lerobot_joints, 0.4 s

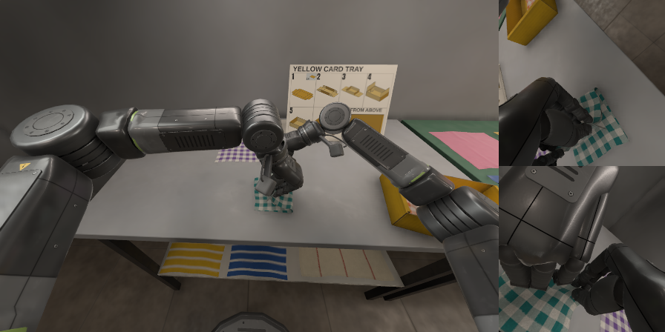R joints 83 33 -62 84 111 -70 -47, 535 -44 906, -1 26 -97, -3 96 26, 0, tips 15 40 124, 22 51 126, 5 50 125, -12 47 122, -28 49 109. L joints 110 16 -90 100 92 -69 -8, 448 -56 906, 20 27 -94, -2 96 27, 0, tips 14 -39 125, 21 -50 126, 2 -48 126, -13 -47 121, -27 -49 109. Torso joints 183. Base. Head 2 34. Camera 165 2 1270, 72 3 -69, 4 -100 -1
{"right_j1.pos": 83.1, "right_j2.pos": 33.0, "right_j3.pos": -61.6, "right_j4.pos": 83.9, "right_j5.pos": 111.2, "right_j6.pos": -70.3, "right_j7.pos": -47.5, "right_grip.pos": 0, "right_thumb_x.pos": 15.2, "right_thumb_y.pos": 39.7, "right_thumb_z.pos": 123.7, "right_index_x.pos": 21.7, "right_index_y.pos": 51.0, "right_index_z.pos": 125.9, "right_middle_x.pos": 4.8, "right_middle_y.pos": 49.7, "right_middle_z.pos": 125.2, "right_ring_x.pos": -12.4, "right_ring_y.pos": 47.0, "right_ring_z.pos": 121.5, "right_little_x.pos": -28.0, "right_little_y.pos": 49.1, "right_little_z.pos": 109.3, "left_j1.pos": 109.8, "left_j2.pos": 15.6, "left_j3.pos": -89.8, "left_j4.pos": 100.3, "left_j5.pos": 92.0, "left_j6.pos": -68.9, "left_j7.pos": -7.9, "left_grip.pos": 0, "left_thumb_x.pos": 13.8, "left_thumb_y.pos": -38.6, "left_thumb_z.pos": 124.9, "left_index_x.pos": 21.5, "left_index_y.pos": -50.0, "left_index_z.pos": 125.5, "left_middle_x.pos": 1.9, "left_middle_y.pos": -48.0, "left_middle_z.pos": 126.0, "left_ring_x.pos": -12.6, "left_ring_y.pos": -46.8, "left_ring_z.pos": 121.3, "left_little_x.pos": -27.3, "left_little_y.pos": -48.8, "left_little_z.pos": 108.7, "t1.pos": 183.5, "forward.pos": 0.0, "left.pos": 0.0, "turn_left.pos": 0.0, "pan.pos": 2.1, "tilt.pos": 34.1}

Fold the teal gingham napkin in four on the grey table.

{"right_j1.pos": 82.5, "right_j2.pos": 32.7, "right_j3.pos": -61.3, "right_j4.pos": 83.5, "right_j5.pos": 111.5, "right_j6.pos": -69.8, "right_j7.pos": -47.9, "right_grip.pos": 0, "right_thumb_x.pos": 19.5, "right_thumb_y.pos": 73.6, "right_thumb_z.pos": 104.8, "right_index_x.pos": 18.5, "right_index_y.pos": 27.5, "right_index_z.pos": 114.2, "right_middle_x.pos": 5.0, "right_middle_y.pos": 39.3, "right_middle_z.pos": 119.4, "right_ring_x.pos": -12.4, "right_ring_y.pos": 46.9, "right_ring_z.pos": 121.5, "right_little_x.pos": -27.7, "right_little_y.pos": 49.6, "right_little_z.pos": 109.2, "left_j1.pos": 109.6, "left_j2.pos": 16.0, "left_j3.pos": -90.1, "left_j4.pos": 100.6, "left_j5.pos": 91.8, "left_j6.pos": -69.0, "left_j7.pos": -7.9, "left_grip.pos": 0, "left_thumb_x.pos": 18.3, "left_thumb_y.pos": -66.4, "left_thumb_z.pos": 112.6, "left_index_x.pos": 18.9, "left_index_y.pos": -33.3, "left_index_z.pos": 117.9, "left_middle_x.pos": 5.2, "left_middle_y.pos": -39.7, "left_middle_z.pos": 121.2, "left_ring_x.pos": -12.6, "left_ring_y.pos": -46.8, "left_ring_z.pos": 121.3, "left_little_x.pos": -27.2, "left_little_y.pos": -48.9, "left_little_z.pos": 108.8, "t1.pos": 183.5, "forward.pos": 0.0, "left.pos": 0.0, "turn_left.pos": 0.0, "pan.pos": 1.9, "tilt.pos": 34.1}
